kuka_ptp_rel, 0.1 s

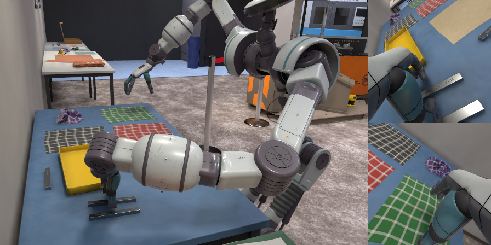R joints 33 127 -54 112 -6 10 117, 464 -690 990, 0 0 -100, 100 0 0, 119, tips 21 -14 152, 30 130 154, 6 130 155. L joints 82 38 -53 75 96 -81 -68, 788 200 866, 0 -1 -100, 7 100 -1, 27, tips 24 -26 134, 25 -93 136, 9 -53 88. Torso joints 455. Base. Camera 916 1081 1433, -37 -87 -33, -93 37 4

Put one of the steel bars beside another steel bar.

L: PTP_REL {A1 0.33, A2 0.10, A3 0.20, A4 0.29, A5 0.11, A6 -0.42, A7 0.42}
L: GRIP(30.4)
